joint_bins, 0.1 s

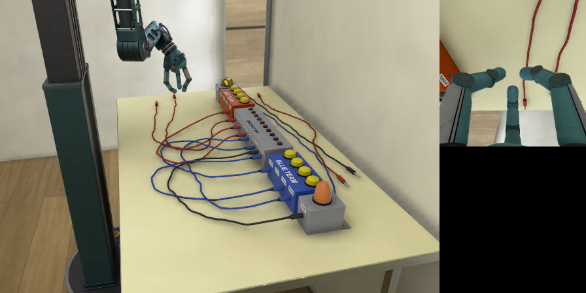R joints -72 1 97 -43 -103 -76, 257 266 891, 11 9 -99, -79 61 -3, 25, tips 0 -21 152, 18 10 152, -18 11 152. Torso joints 823. Base. Camera 123 -1321 1417, 17 88 -45, 98 -19 -1

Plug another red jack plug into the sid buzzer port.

116 135 118 129 132 121 44 128 128 128 128 128 128 128 128 128 128 128 128 128
